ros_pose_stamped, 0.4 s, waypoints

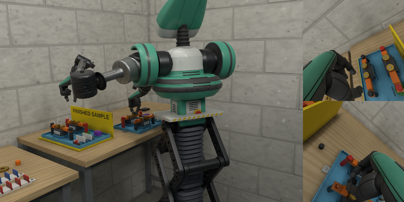R 325 152 112, 1 0 -100, 87 49 1, 4, tips 15 33 124, 16 61 125, 7 45 63, -10 43 56, -22 41 51. L 310 502 225, 0 0 -100, -71 -71 0, 17, tips 15 -24 124, 15 -69 125, 7 -44 74, -10 -40 66, -22 -39 59. Base. Camera -1193 642 502, 91 -36 -20, -37 -93 -3
right_pose: {position: {x: 0.3246, y: 0.1519, z: 0.1121}, orientation: {x: 0.504, y: 0.863, z: 0.003, w: 0.002}}
right_gripper: {position: 0.0043}
right_thumb: {thumb_x: 0.0150, thumb_y: 0.0333, thumb_z: 0.1237}
right_index: {index_x: 0.0155, index_y: 0.0608, index_z: 0.1247}
right_middle: {middle_x: 0.0067, middle_y: 0.0446, middle_z: 0.0629}
right_ring: {ring_x: -0.0101, ring_y: 0.0429, ring_z: 0.0560}
right_little: {little_x: -0.0217, little_y: 0.0415, little_z: 0.0513}
left_pose: {position: {x: 0.3102, y: 0.5023, z: 0.2249}, orientation: {x: 0.924, y: -0.383, z: 0.000, w: 0.002}}
left_gripper: {position: 0.0173}
left_thumb: {thumb_x: 0.0154, thumb_y: -0.0240, thumb_z: 0.1244}
left_index: {index_x: 0.0150, index_y: -0.0690, index_z: 0.1252}
left_middle: {middle_x: 0.0065, middle_y: -0.0436, middle_z: 0.0741}
left_ring: {ring_x: -0.0098, ring_y: -0.0404, ring_z: 0.0662}
left_little: {little_x: -0.0215, little_y: -0.0392, little_z: 0.0592}
base: {forward: 0.0000, left: 0.0000, turn_left: 0.000}

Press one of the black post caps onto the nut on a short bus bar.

right_pose: {position: {x: 0.3081, y: 0.1563, z: 0.1008}, orientation: {x: 0.503, y: 0.864, z: 0.002, w: -0.001}}
right_gripper: {position: 0.0000}
right_thumb: {thumb_x: 0.0160, thumb_y: 0.0383, thumb_z: 0.1227}
right_index: {index_x: 0.0165, index_y: 0.0548, index_z: 0.1237}
right_middle: {middle_x: 0.0066, middle_y: 0.0447, middle_z: 0.0630}
right_ring: {ring_x: -0.0105, ring_y: 0.0423, ring_z: 0.0567}
right_little: {little_x: -0.0210, little_y: 0.0407, little_z: 0.0521}
left_pose: {position: {x: 0.3108, y: 0.5013, z: 0.2249}, orientation: {x: 0.924, y: -0.383, z: 0.000, w: 0.002}}
left_gripper: {position: 0.0174}
left_thumb: {thumb_x: 0.0154, thumb_y: -0.0241, thumb_z: 0.1244}
left_index: {index_x: 0.0146, index_y: -0.0692, index_z: 0.1258}
left_middle: {middle_x: 0.0057, middle_y: -0.0436, middle_z: 0.0740}
left_ring: {ring_x: -0.0098, ring_y: -0.0404, ring_z: 0.0664}
left_little: {little_x: -0.0213, little_y: -0.0392, little_z: 0.0592}
